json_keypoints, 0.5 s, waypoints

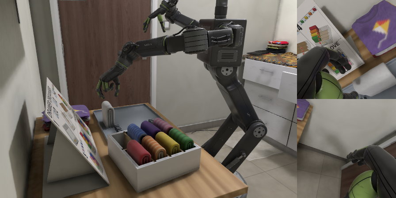R 364 -188 425, 0 0 -100, 100 0 0, 96, tips 15 -12 123, 21 106 124, 4 106 125, -13 107 122, -28 104 102. L 613 294 163, 0 0 -100, -94 -33 0, 44, tips 15 -17 124, 24 -76 125, 6 -77 125, -10 -40 66, -21 -39 60. Base. Camera 507 1311 488, -7 -94 -32, -100 7 0
{"right": {"points": [364.1, -187.9, 544.7, 305.8, -188.0, 424.9, 421.8, -188.0, 424.6], "thumb": [15.0, -12.0, 123.1], "index": [21.1, 105.7, 124.2], "middle": [4.0, 106.3, 125.3], "ring": [-12.5, 106.7, 121.6], "little": [-28.1, 104.4, 102.2]}, "left": {"points": [613.4, 293.8, 283.4, 582.8, 282.9, 163.5, 643.6, 304.2, 163.3], "thumb": [14.9, -17.0, 124.3], "index": [23.6, -76.3, 125.4], "middle": [6.4, -76.5, 125.4], "ring": [-9.6, -40.0, 65.8], "little": [-21.0, -38.7, 59.8]}, "base": [0.0, 0.0, 0.000]}

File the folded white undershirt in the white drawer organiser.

{"right": {"points": [364.0, -188.5, 544.6, 305.9, -188.5, 424.7, 421.9, -188.6, 424.5]}, "left": {"points": [625.8, 264.9, 270.3, 595.5, 253.8, 150.2, 657.0, 274.5, 150.3], "thumb": [15.0, -16.5, 124.3], "index": [23.6, -76.4, 125.4], "middle": [6.4, -77.1, 125.4], "ring": [-9.6, -40.0, 65.7], "little": [-20.8, -38.6, 59.9]}}
